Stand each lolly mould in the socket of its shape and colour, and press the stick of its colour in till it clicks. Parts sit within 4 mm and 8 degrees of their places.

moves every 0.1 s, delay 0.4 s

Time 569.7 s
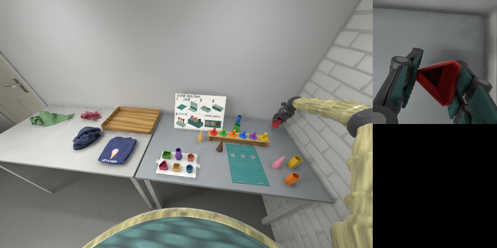C541 R685663448514592536593500464042e644564320

R452483481499496500500
R449492480499496500500e498471487
R448497480499495500500
R449500479499495501500
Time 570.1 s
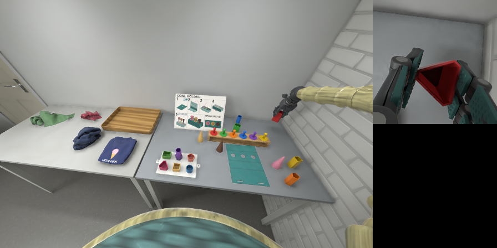C541 R676646444512593536595500469042e647545312

R448501480499495501500
R447502480499495500500e490478496
R448501480499495500500e489479498
R449501479500495501500e487479499
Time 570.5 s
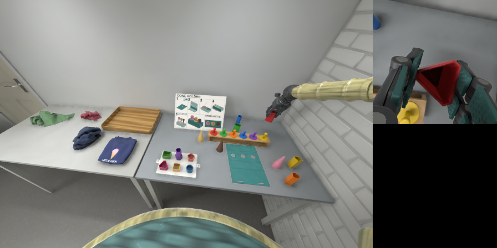C541 R653640435510592537597499475042e646531306

R449501479500495501500e484479501
R449501480499495500500e482480502
R448500480499495500500e480480504
R449500480500495500500e478480505
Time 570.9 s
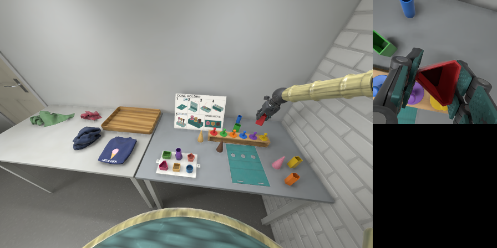C541 R631640426507593537598499482042e642521305

R449500480500495500500e476481506
R449501480499495501500e474482507
R449501480499495501500e472482508
R449501480500494500500e470482508
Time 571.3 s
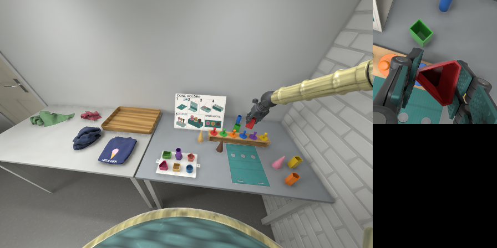C541 R609641417504593538599500489042e633511306

R449501479500494500500
R449501479499495500500
R450500480499495500500e466485508
R450501480500495500500e467488507
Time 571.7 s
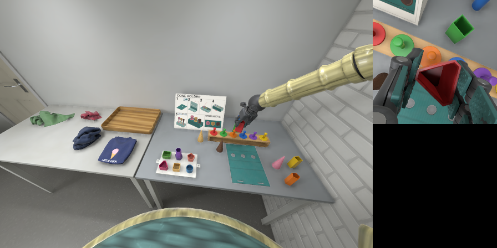C541 R587641408501593538600500497042e621502309

R450501480500494501500e465488507
R449501480500494501500e464489506
R449500480500495500500e467491506
R449500480499495500500e469494505
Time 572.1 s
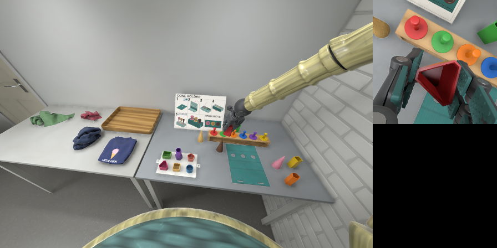C541 R568641400499593538600499504042e605494313

R450501479499495500500e470495505
R450501479500495501500
R450501480500495501500
R450501480500495500500
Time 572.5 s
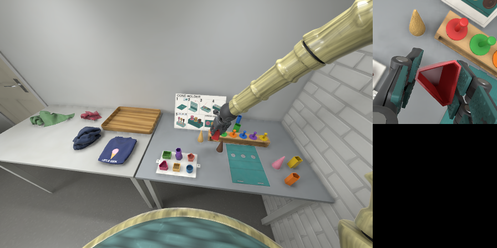C541 R543642390496593538599500513042e589489315

R450501480500495500500
R449501480500495501500
R449501480500495501500
R450501480500496500500
